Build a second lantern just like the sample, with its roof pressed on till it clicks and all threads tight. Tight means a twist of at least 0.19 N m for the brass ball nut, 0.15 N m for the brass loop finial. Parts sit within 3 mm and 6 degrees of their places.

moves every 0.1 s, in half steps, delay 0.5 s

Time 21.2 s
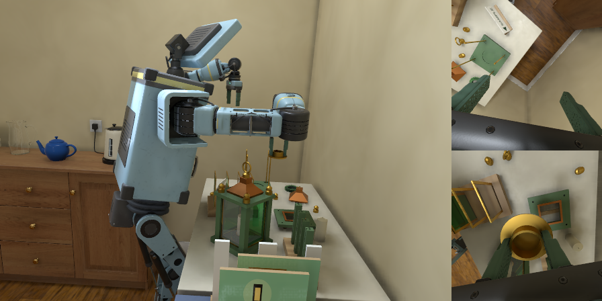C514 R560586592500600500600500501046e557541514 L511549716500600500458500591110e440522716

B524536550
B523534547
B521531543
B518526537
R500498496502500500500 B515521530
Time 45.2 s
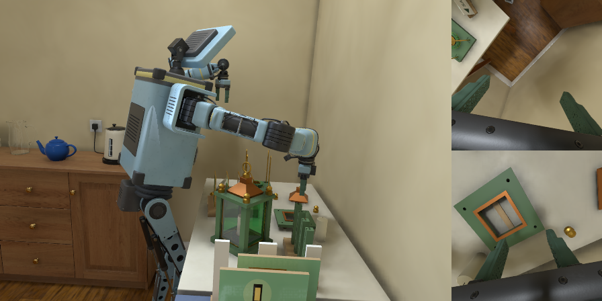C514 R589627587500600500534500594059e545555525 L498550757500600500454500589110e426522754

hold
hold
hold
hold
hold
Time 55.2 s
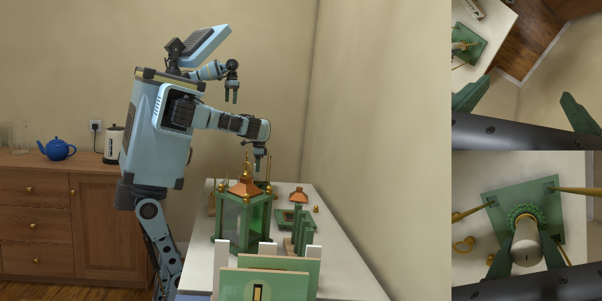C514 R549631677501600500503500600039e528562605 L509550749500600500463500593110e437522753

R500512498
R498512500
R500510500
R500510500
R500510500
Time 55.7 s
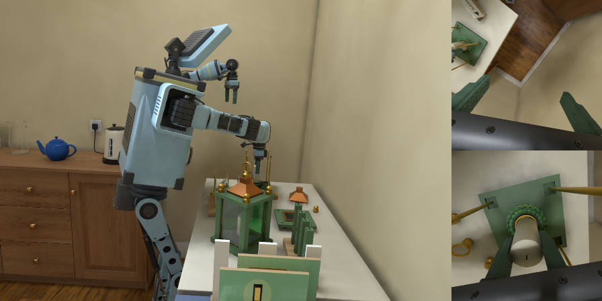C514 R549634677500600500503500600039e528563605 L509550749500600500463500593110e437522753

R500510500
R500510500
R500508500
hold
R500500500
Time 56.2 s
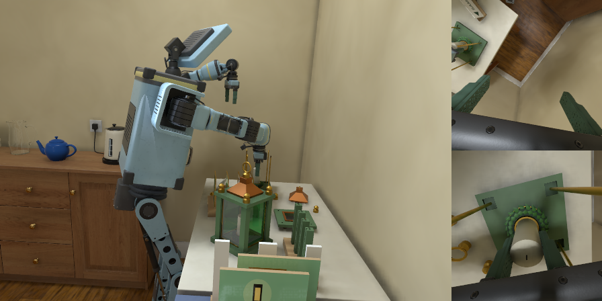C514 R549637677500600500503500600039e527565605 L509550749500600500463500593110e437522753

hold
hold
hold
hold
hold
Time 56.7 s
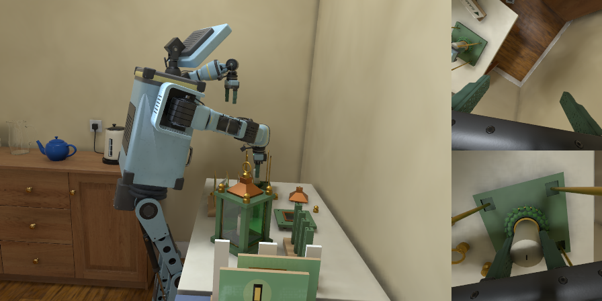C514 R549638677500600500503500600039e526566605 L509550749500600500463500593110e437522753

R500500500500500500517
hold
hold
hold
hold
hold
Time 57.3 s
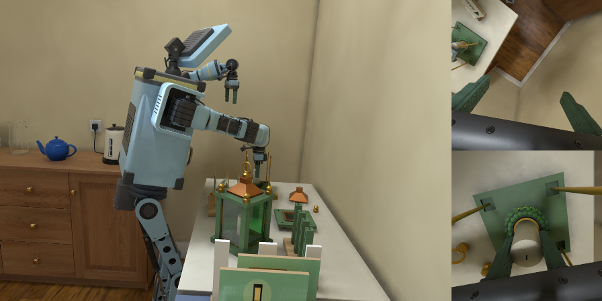C514 R549638677500600500503500600046e526566605 L509550749500600500463500593110e437522753

R500486500
R500468500
R500442502
R500418500
R500400498
R502390496500504502500
R503390490498512502500e519438486
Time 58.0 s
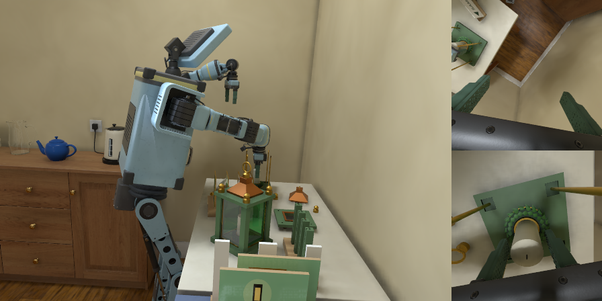C514 R549636677500600500503500600056e527564605 L509550749500600500463500593110e437522753

R506392481498522500500
R509396467500538500500
R514406455500554500500
R517424442500568502500
R518444436500576502500e527470439
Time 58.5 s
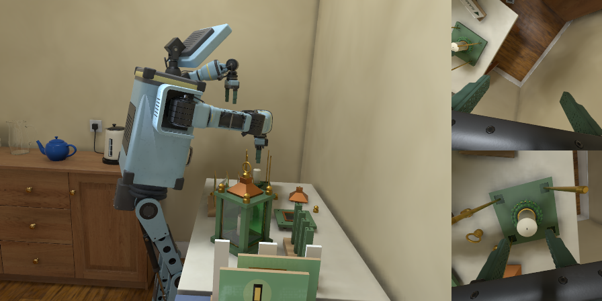C514 R549615677500600501505499600056e532554601 L509550749500600500463500593110e437522753

R520464434498578502500e524478438
R520472434498580500500e520486438
R520478432500580500500e518492436
R522474434500580500500e514488436
R520476434500580502500e510490439
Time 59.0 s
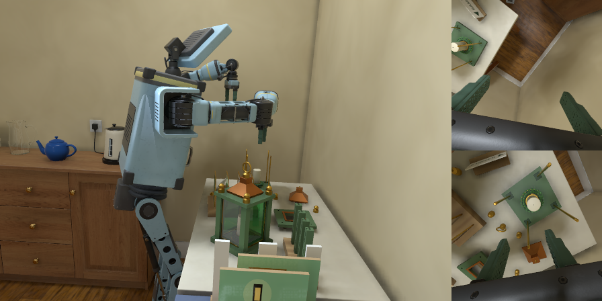C514 R552587665500600501550499586056e540540587 L509550749500600500463500593110e437522753

R520478432500580502500e509492439
R520474432500580500500e507488439
R520476432498580500500e505490441
R520476434498580502500e501490444
R520474434500580502500e497488442
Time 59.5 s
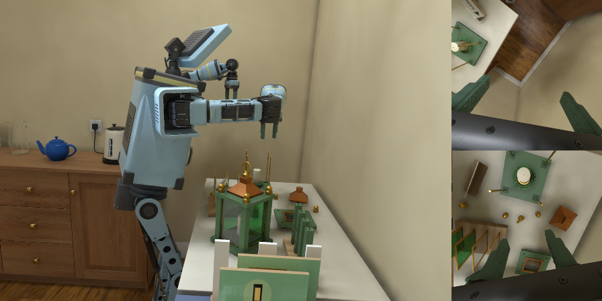C514 R558579647500600501596499530056e545537570 L509550749500600500463500593110e437522753

R520476434500580500500e495488442
R520478434500578500500e495490444
R520476434500578500500e493490446
R520474434500580500500e491488447
R520476434500580500500e489488449
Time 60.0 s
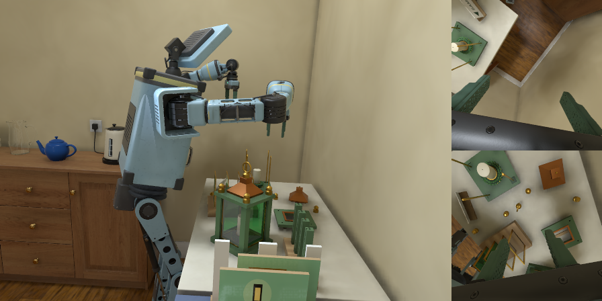C514 R562573631500600501593500463056e546534557 L509550749500600500463500593110e437522753

R520476432500580502500e487490451
R518474434500578502500e486488453
R520476434498578500500e480474454
R520478434498580500500e480474456
R520472434500580500500e478480454
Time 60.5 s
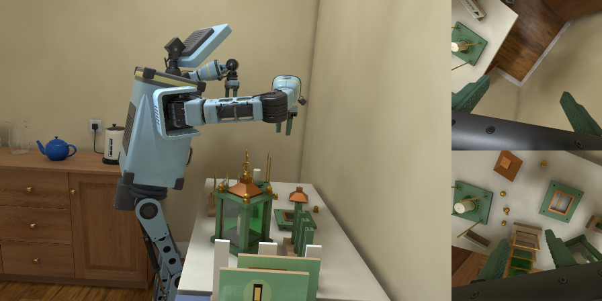C514 R568567613501600501544501410056e544531541 L509550749500600500463500593110e437522753

R520480432500578500500e482492459
R520474432500580500500e480490462
R520476434500580500500
R520474434500578500500
R518478438500574500500
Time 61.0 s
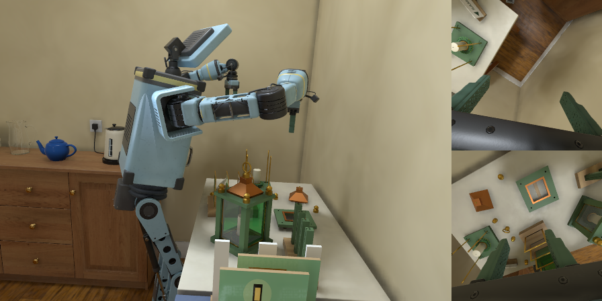C514 R574559593501600501464501407056e539526526 L509550749500600500463500593110e437522753

R517478440498570500500e482484476
R516482450498558500500e482474482
R511484463500546500500
R508492475500530500500
R505494486500518498500
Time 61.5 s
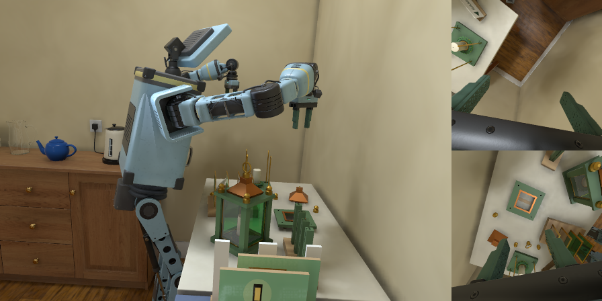C514 R579553575501600501410501456056e534524517 L509550749500600500463500593110e437522753

R503498492
hold
R500500500500500500500
hold
hold
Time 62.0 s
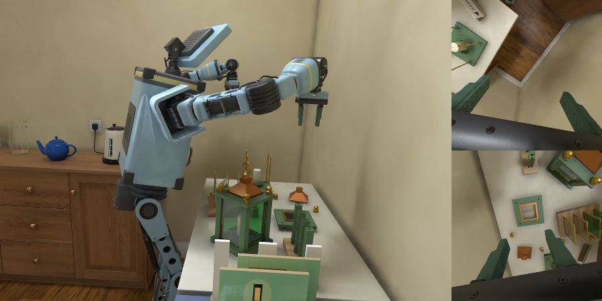C514 R582549564500600500400500498056e531521513 L509550749500600500463500593110e437522753

B500498498
B499494495
B499489492
B498485489
B498481485
B497477482
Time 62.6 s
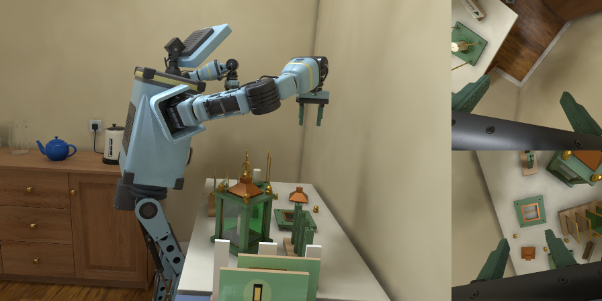C514 R582549564501600500400501500056e531521513 L509550749500600500463500593110e437522753

B497474479
B496471477
B496468475
B495466474
B495464472
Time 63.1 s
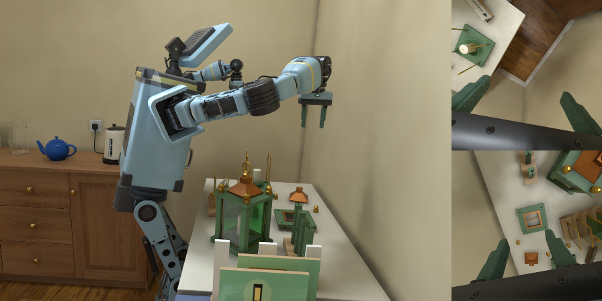C514 R582549548501600500400501505056e528521499 L517550737500600500468500595110e446522744

B495463471
B495463470
B495462470
B495462470
B495463471
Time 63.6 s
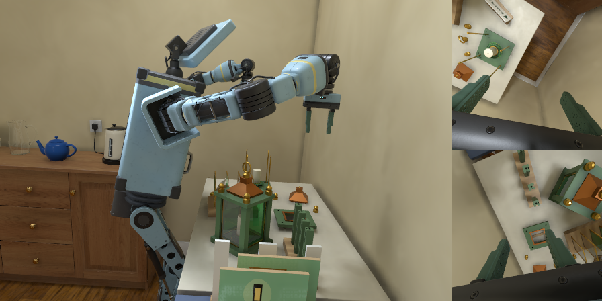C514 R579549517501600500401501514056e520521474 L533550711500600500477500597110e462522725

B495464472
B495465473
B495468475
B496471477
B497474480
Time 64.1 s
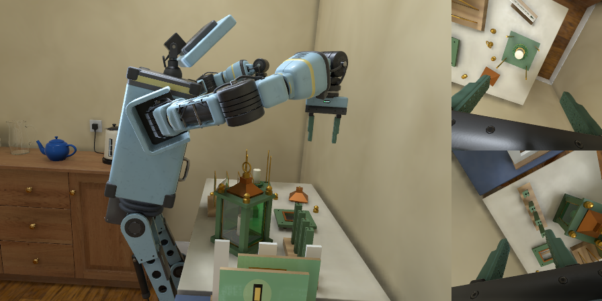C514 R571549481501600500403501525056e508521445 L547550679500600500488500599110e478522701

B497478482
B498481485
B498485488
B499489492
B499494495
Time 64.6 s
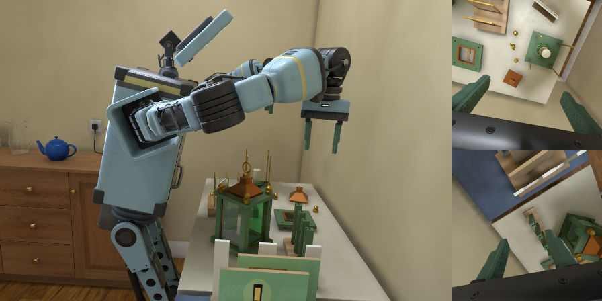C514 R562549453501600500406501534056e496521423 L556550652500600500497500600110e490522680

hold
hold
hold
hold
hold
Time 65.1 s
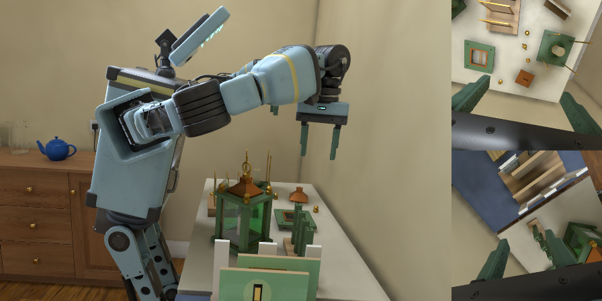C514 R557549441501600500407501538056e490521413 L559550640500600500501500600110e494522671

L501504490500496500460
L502512478500492500460
L504522457500484500460
L506532437500476500460
L507540421500470500465
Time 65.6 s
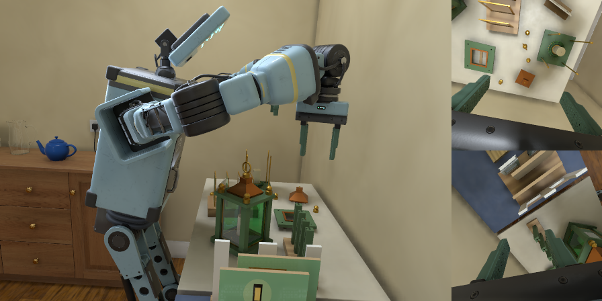C514 R557549441501600500407501538056e490521414 L559550641500600500501500600110e494522671

L508544411500466500500
L507546405500464500500
L509548405500464500500e539500460
L509548405498464500500
L510546407498464500500
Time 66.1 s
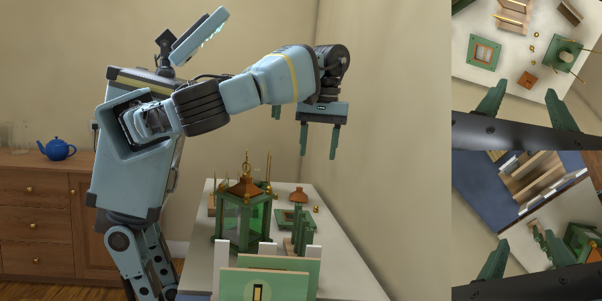C514 R557549441501600500407501538056e490521413 L560555630500600500486500599053e497523669

L508548407500464500500
L508546407500464498500
L509546405500464498500
L510548407498464500500e540510434
L510548407498464500500e536510432
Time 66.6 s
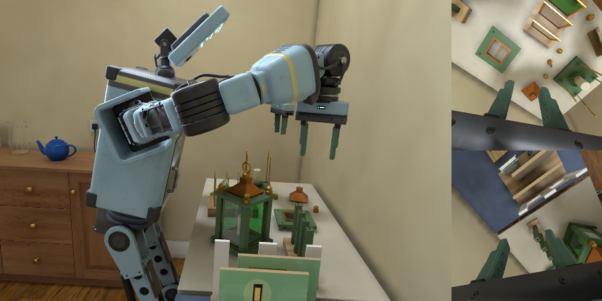C514 R557549441501600500407501538056e490521414 L563569602499600500451499587040e510525656

L508548407500464498500
L508546407500466498500
L507546405500464500500
L510548407500464500500
L509548405498464498500
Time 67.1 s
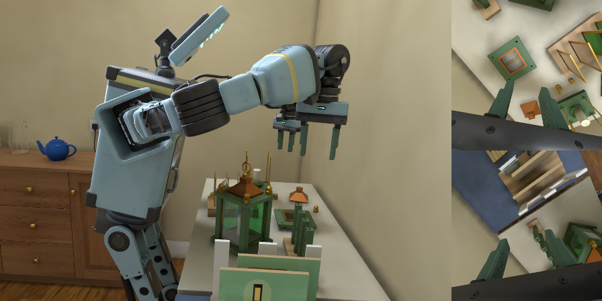C514 R557549441501600500407501538056e490521413 L566582576500600501425499566040e521528639

L510546407498464498500
L510546407500466498500
L508544413500468500500
L507540419500470500500
L508534433500474498500
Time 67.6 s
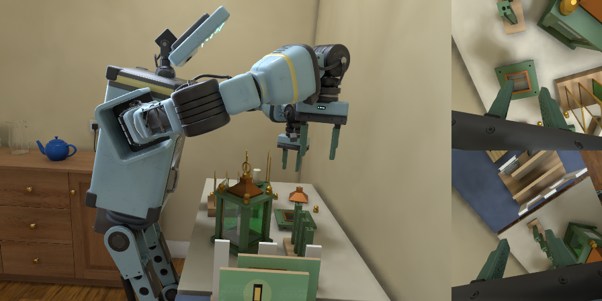C514 R557549441501600500407501538056e490521413 L568595551500600501407500538040e528534616

L505526447500480498500
L503518466498486498500
L502510480498492498500
hold
hold
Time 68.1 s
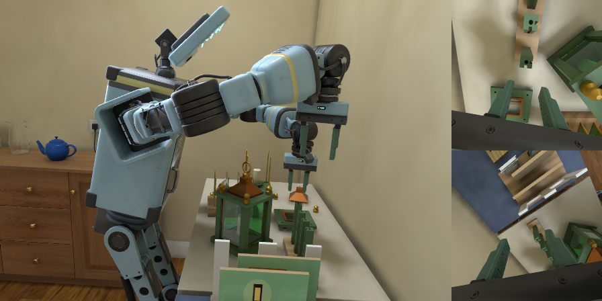C514 R557549441501600500407501538056e490521413 L570606528500600501400500509040e528542592

L502500500
hold
hold
hold
L498510500
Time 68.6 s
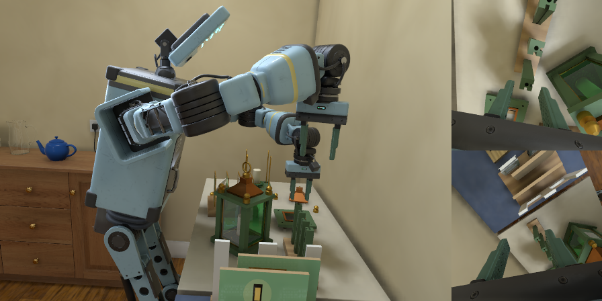C514 R557549441501600500407501538056e490521413 L571609523501600501400501502040e527544586

L498524502502500502500
L498542502
L500552500
L500558500
L500552500
L500538500
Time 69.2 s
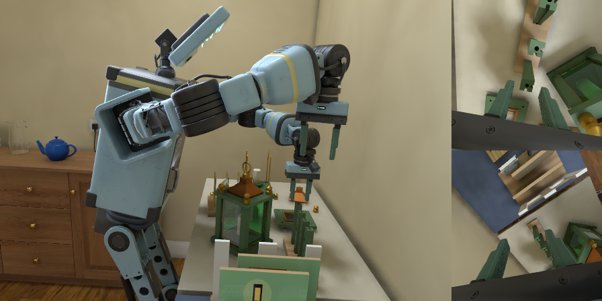C514 R557549441501600500407501538056e490521413 L571611523500600501400500502040e527545585

L502522500
L502510500
L500504500
hold
L500500500500500500460
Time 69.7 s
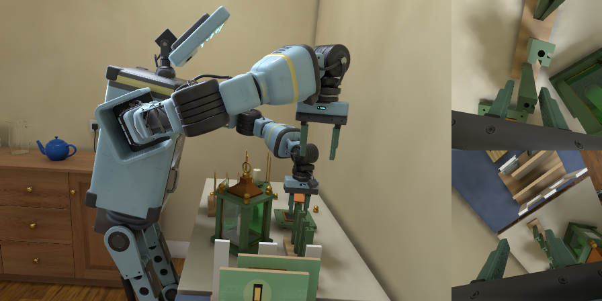C514 R557549441501600500407501538056e490521413 L571625523500600501400500502040e526553583

hold
hold
hold
hold
hold
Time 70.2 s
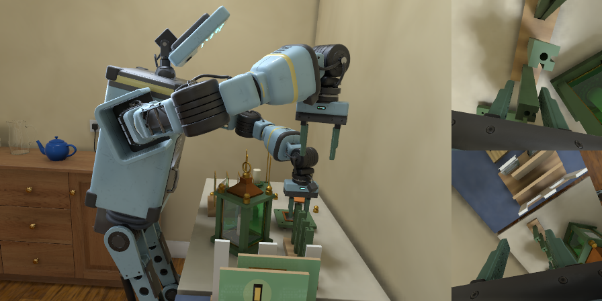C514 R557549441501600500407501538056e490521413 L571626523500600501400500502030e525553582

L500486500
L500470500
L500448502
L499438510500498500500
L499442534500490500500
L497456560500484502500
L498464585500478502500e514464593
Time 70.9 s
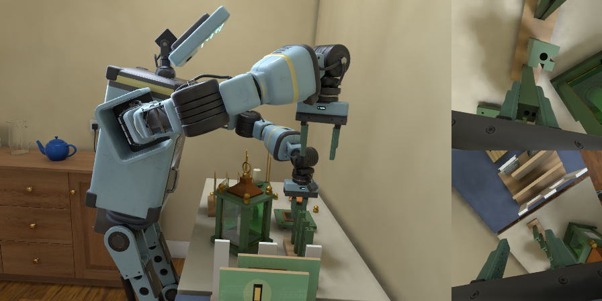C514 R557549441501600500407501538056e490521413 L571625523500600501400500502022e525553583

L497466599500474500500e508464606
L496466607500470500500e500468610
L496464607500470502500e492472605
L496466609500472502500e485474602
L496466607500472500500
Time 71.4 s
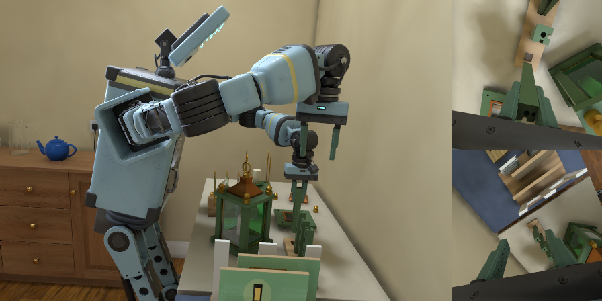C514 R557549441501600500407501538056e490521413 L570610532500600501400500494022e529542598

L496466607500472500500
L496466607500470502500
L496466607500470502500
L498466607500472500500
L498466607500472500500
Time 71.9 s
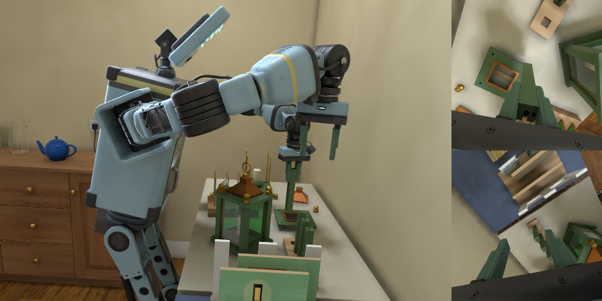C514 R557549441501600500407501538056e490521413 L570602558500600501405500470022e528536621

L495466605502472500500e456482566
L496466607502472500500e453482562
L497466605500472500500e453488557
L498466607500472502500
L498466607500472500500
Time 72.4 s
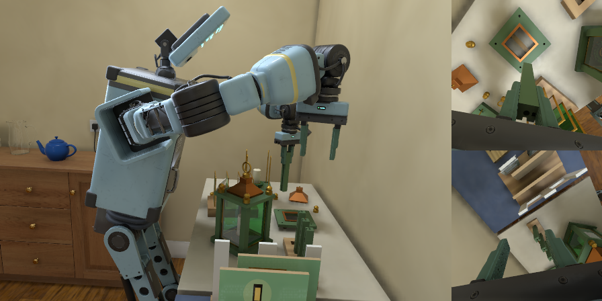C514 R557549441501600500407501538056e490521413 L568593587500600500416500446022e519531646

L496468607500472500500
L496464607500472500500
L495464605502472500500
L498466607502470500500
L497466605500470500500e470492521
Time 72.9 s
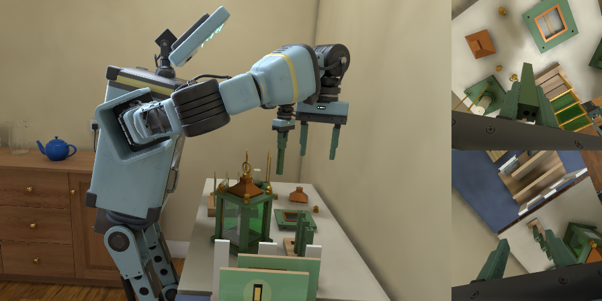C514 R557549441501600500407501538056e490521413 L567583619500600500435500424022e503528665

L497466605500472500500e473488516
L497466605500472500500
L496468607502472502500
L497464605502472500500
L497468603502472500500
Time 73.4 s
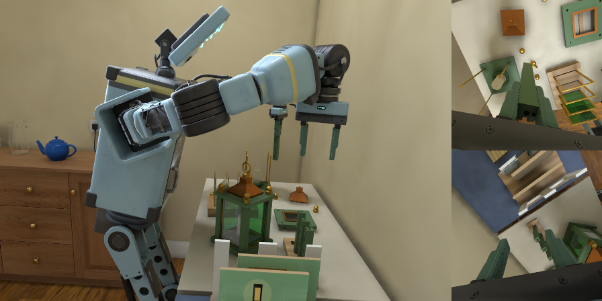C514 R557549441501600500407501538056e490521413 L566574645500600500456500410022e494528672

L497488597500474500500
L498510587500478500500
L499536558502486500500
L501552528502492500500
L501546510
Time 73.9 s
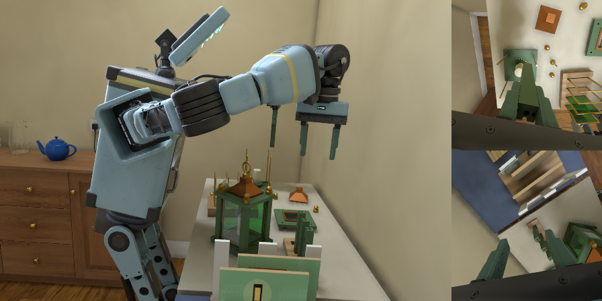C514 R557549441501600500407501538056e490521413 L565565673499600500481500402022e489526675

L500530502
L500512498
L500504498
hold
hold
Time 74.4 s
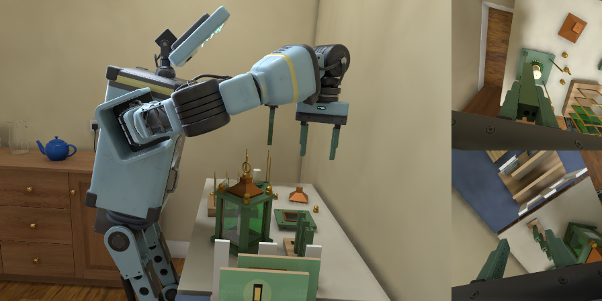C514 R557549441501600500407501538056e490521413 L564571692499600500499500400022e490529676

hold
L500502500
L500506502
L500508504
L500508504500500502500
L500510500
L500510498
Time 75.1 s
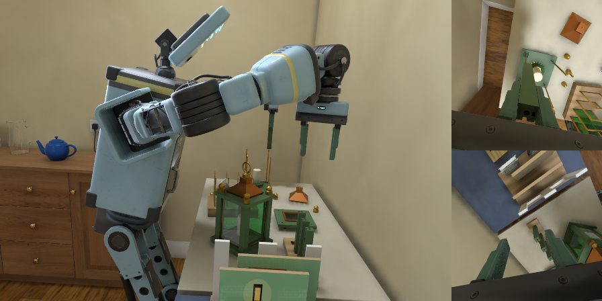C514 R557549441501600500407501538056e490521413 L564574692499600500498500400022e489530676

L500510500
L500508500
hold
hold
hold
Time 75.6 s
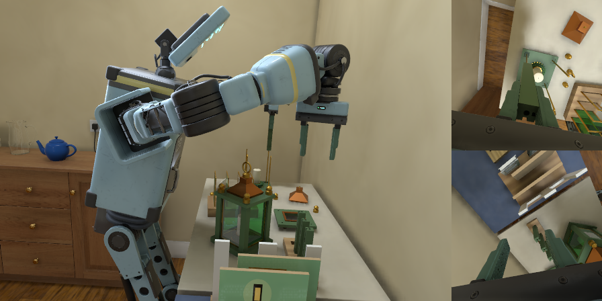C514 R557549441501600500407501538056e490521413 L564576692498600500498500400022e490530676

L500512500
L500526500
L500550500
L500570500e496518504
L500582500e498520504
L500584500
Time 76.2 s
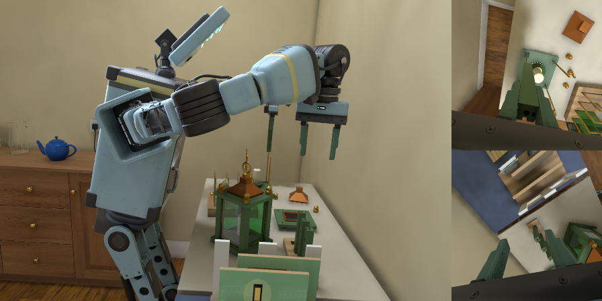C514 R557549441501600500407501538056e490521413 L564578692498600500498500400022e489531676

L498588500
L500584500
L500584500
L500580500
L500566500500500500500
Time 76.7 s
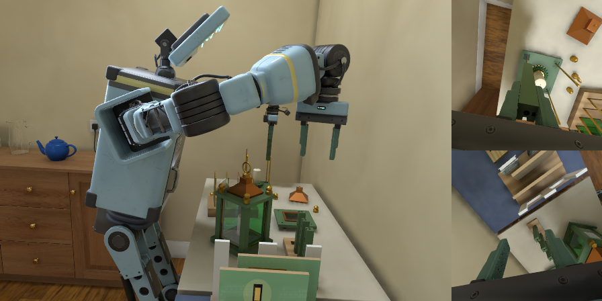C514 R557549441501600500407501538056e490521413 L564594692498600500498500400022e489537677

L500548498
L500530498
L500516500
L500506500
L500502500502500498500
